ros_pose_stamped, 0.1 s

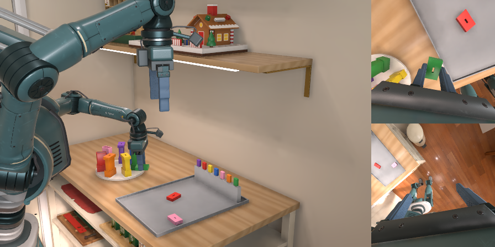R 388 -283 540, 0 0 -100, 0 -100 0, 110. L 419 367 115, 6 5 -100, -34 -94 -7, 31. Base. Camera 245 -1128 737, 23 93 -28, 97 -24 -1
right_pose: {position: {x: 0.3884, y: -0.2834, z: 0.5397}, orientation: {x: -1.000, y: 0.000, z: 0.000, w: 0.000}}
right_gripper: {position: 0.1100}
left_pose: {position: {x: 0.4193, y: 0.3669, z: 0.1151}, orientation: {x: -0.984, y: 0.172, z: -0.028, w: 0.028}}
left_gripper: {position: 0.0311}
base: {forward: 0.0000, left: 0.0000, turn_left: 0.000}

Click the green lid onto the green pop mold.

right_pose: {position: {x: 0.3881, y: -0.2834, z: 0.5396}, orientation: {x: -1.000, y: 0.000, z: 0.000, w: 0.000}}
left_pose: {position: {x: 0.4181, y: 0.4332, z: 0.1294}, orientation: {x: -0.982, y: 0.185, z: -0.033, w: 0.036}}
left_gripper: {position: 0.0000}
